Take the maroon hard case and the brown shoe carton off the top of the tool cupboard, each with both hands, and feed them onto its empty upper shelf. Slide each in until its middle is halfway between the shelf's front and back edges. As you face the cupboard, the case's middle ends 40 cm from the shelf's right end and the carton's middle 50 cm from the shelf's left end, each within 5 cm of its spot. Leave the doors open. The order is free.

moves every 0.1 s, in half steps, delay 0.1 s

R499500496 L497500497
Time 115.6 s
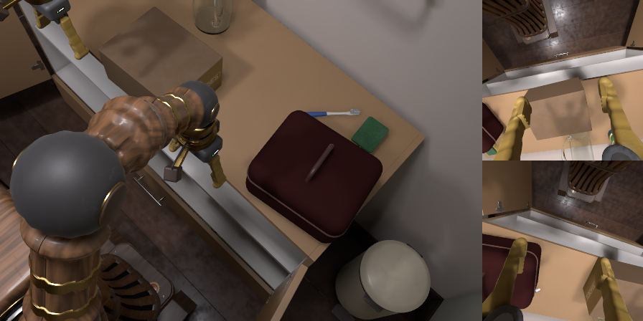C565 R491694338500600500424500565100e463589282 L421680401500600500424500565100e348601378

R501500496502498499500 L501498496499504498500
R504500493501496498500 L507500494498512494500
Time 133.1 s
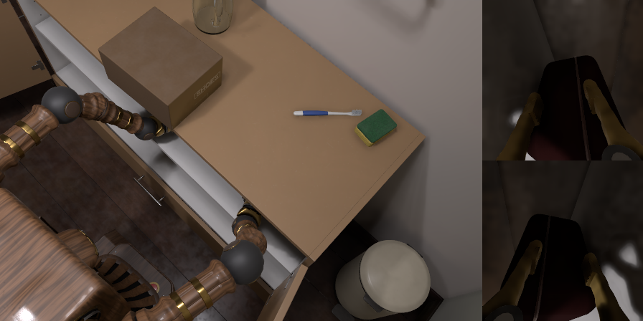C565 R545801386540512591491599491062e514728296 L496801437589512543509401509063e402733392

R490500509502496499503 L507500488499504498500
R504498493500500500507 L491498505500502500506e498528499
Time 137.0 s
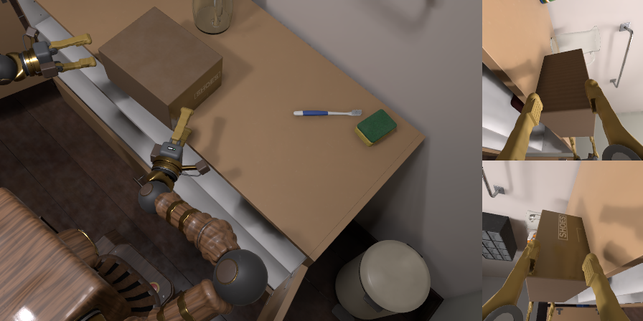C565 R482730385526511596492599491066e509686280 L418730434591511541508401510067e337665370

R512504522500502500500 L531504522
R524508541 L557510540501500502500
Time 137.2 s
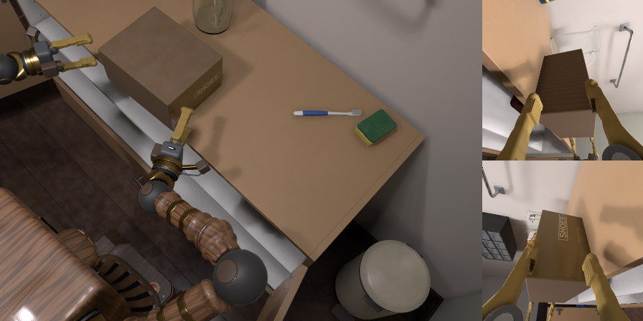C565 R483730386526511596492599491066e509686280 L420730435591511541507401509067e337665371

R531510554e502536537 L572512549
R531508560e502538539 L572510549
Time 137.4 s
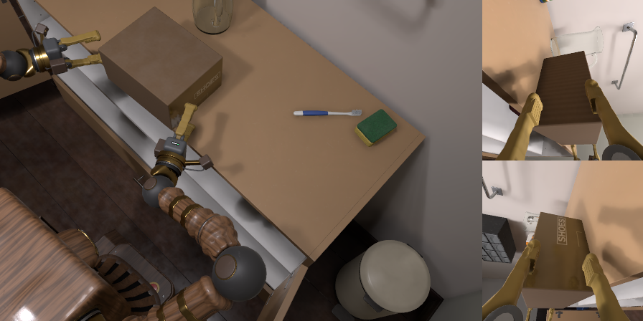C565 R485731390527511596492599491066e509687282 L425731439591511541508401509067e341666374

R526506557 L565506538
R509502547 L551502519
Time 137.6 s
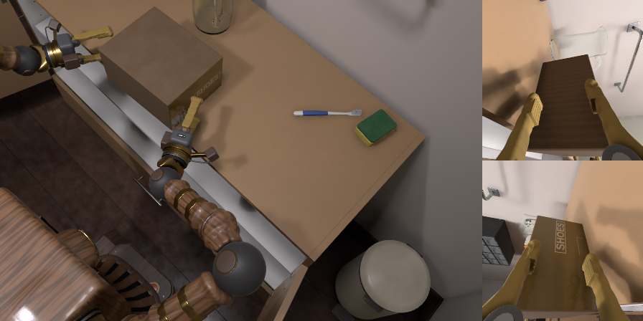C565 R488732395527511596492599490066e509689284 L432732444591512541508401509067e347668378

R493500533 L540498501
R479496522 L530494488
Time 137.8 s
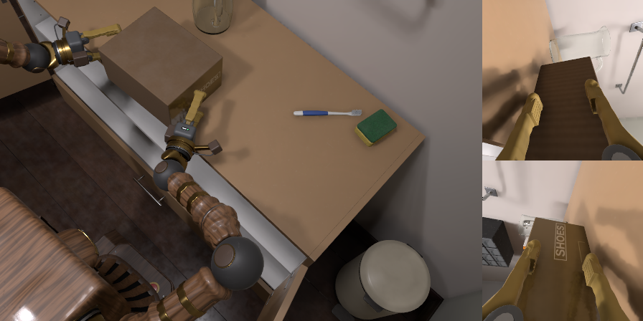C565 R489733400527511596492599490066e508691287 L436732446591511541508401509067e351670380

R473490516 L522490483e530510510
R476478511 L516476483502502499497
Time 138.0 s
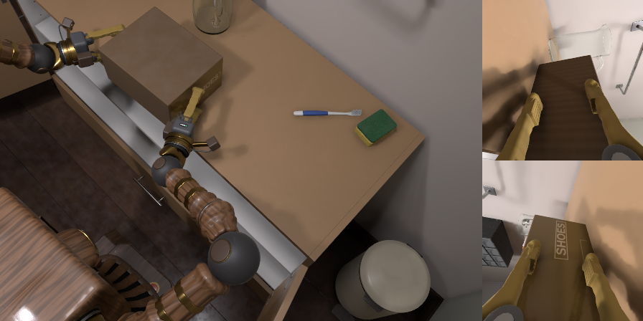C565 R488733401528511595492599490066e506690289 L438732446590512542508401510067e353670380

R475464509 L516464481
R475458509502496499500 L516456481
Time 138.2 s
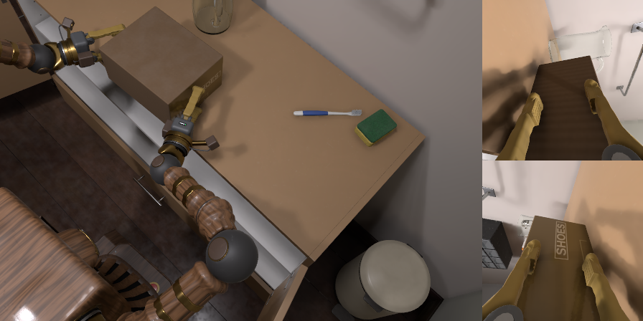C565 R488732402529512595492599490066e505690290 L438731446590512542508401510065e353669380

R475462507e493502512 L515462479
R475474509 L516474481
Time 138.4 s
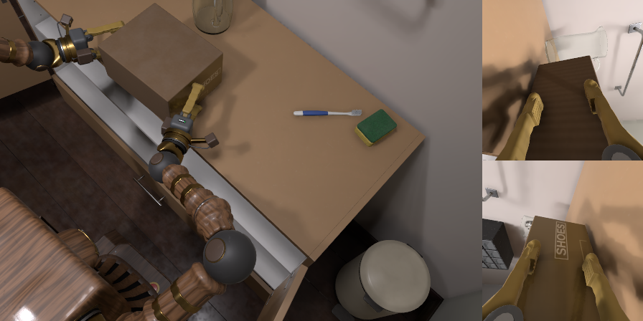C565 R488729402530512595492599490066e504688289 L438728445590512542508401510065e352668378

hold
R477488506
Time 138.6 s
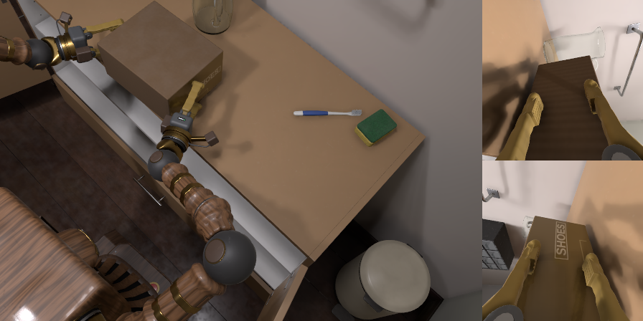C565 R488727402530512595492599490066e504687288 L438727445590512542508401510065e351667377

hold
hold
R461490502504492501500 L505490474502510499500
